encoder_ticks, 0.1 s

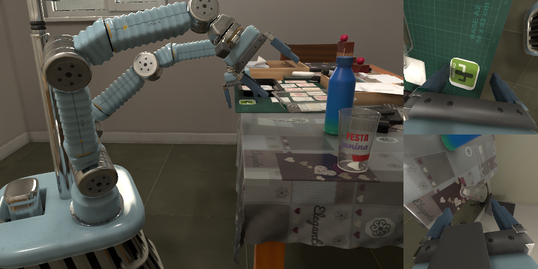R joints -9 -11 -10 88 -49 56 -54, 481 -475 198, 65 -44 -62, 50 -37 79, 94. L joints -24 49 2 41 -20 85 89, 652 22 4, 20 -9 -98, -88 42 -22, 94. Torso joints 252. Camera 36 -1157 345, 33 88 -34, 93 -36 -2
1947,1928,1934,3044,1490,2689,1429,94,1775,2610,2076,2517,1820,3018,3060,94,252

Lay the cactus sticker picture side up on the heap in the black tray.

1947,1928,1934,3044,1490,2689,1429,94,1773,2620,2074,2496,1822,3056,3056,94,252
